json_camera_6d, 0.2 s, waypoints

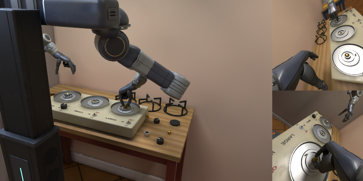R -60 77 1216, -3 93 37, -92 -17 35, 3, tips 13 34 124, 18 59 126, 7 44 68, -9 40 60, -21 39 54. L -475 -122 1421, -3 93 37, -99 3 -15, 93, tips 15 7 124, 24 -101 125, 6 -101 126, -10 -40 66, -21 -39 59. Base. Camera 637, 3 -93 -37
{"right": {"position": [-0.060, 0.077, 1.216], "rotation": [-0.389, 0.333, -0.859, -0.921, -0.169, 0.352], "gripper": 0.003, "thumb": [0.013, 0.034, 0.124], "index": [0.018, 0.059, 0.126], "middle": [0.007, 0.044, 0.068], "ring": [-0.009, 0.040, 0.060], "little": [-0.021, 0.039, 0.054]}, "left": {"position": [-0.475, -0.122, 1.421], "rotation": [0.149, 0.369, -0.917, -0.988, 0.027, -0.150], "gripper": 0.093, "thumb": [0.015, 0.007, 0.124], "index": [0.024, -0.101, 0.125], "middle": [0.006, -0.101, 0.126], "ring": [-0.010, -0.040, 0.066], "little": [-0.021, -0.039, 0.059]}, "base": [0.000, 0.000, 0.000]}

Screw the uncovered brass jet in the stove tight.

{"right": {"position": [-0.060, 0.078, 1.215], "rotation": [-0.713, 0.241, -0.658, -0.700, -0.277, 0.658], "gripper": 0.000, "thumb": [0.018, 0.052, 0.118], "index": [0.019, 0.039, 0.117], "middle": [0.007, 0.044, 0.065], "ring": [-0.009, 0.040, 0.058], "little": [-0.021, 0.040, 0.053]}, "left": {"position": [-0.475, -0.122, 1.421], "rotation": [0.149, 0.370, -0.917, -0.988, 0.026, -0.151], "gripper": 0.093, "thumb": [0.015, 0.008, 0.125], "index": [0.024, -0.101, 0.125], "middle": [0.006, -0.101, 0.126], "ring": [-0.010, -0.040, 0.066], "little": [-0.021, -0.040, 0.059]}, "base": [0.000, 0.000, 0.000]}
